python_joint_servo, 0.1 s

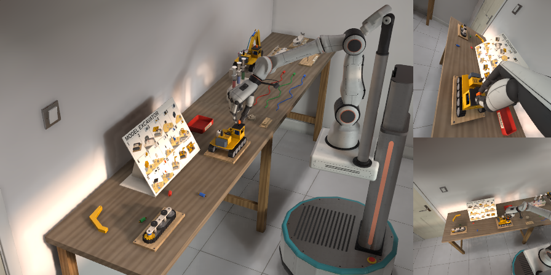R joints -13 -3 119 31 44 -81, 538 220 160, 8 4 -100, 59 80 8, 0, tips 22 55 176, 22 85 178, 10 64 89, -14 61 79, -31 59 72. Torso joints 426. Base. Camera -134 2365 1447, 31 -79 -53, -93 -37 0
arm.servo_j([-0.221, -0.060, 2.075, 0.544, 0.763, -1.416])
arm.gripper.move(0.000)
arm.move_thumb(0.022, 0.055, 0.176)
arm.move_index(0.022, 0.085, 0.178)
arm.move_middle(0.010, 0.064, 0.089)
arm.move_ring(-0.014, 0.061, 0.079)
arm.move_little(-0.031, 0.059, 0.072)
torso.move(0.426)
base.move(0.000, 0.000, 0.000)

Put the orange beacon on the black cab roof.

arm.servo_j([-0.208, -0.077, 2.124, 0.663, 0.717, -1.519])
arm.move_thumb(0.023, 0.062, 0.174)
arm.move_index(0.023, 0.078, 0.176)
arm.move_ring(-0.015, 0.061, 0.079)
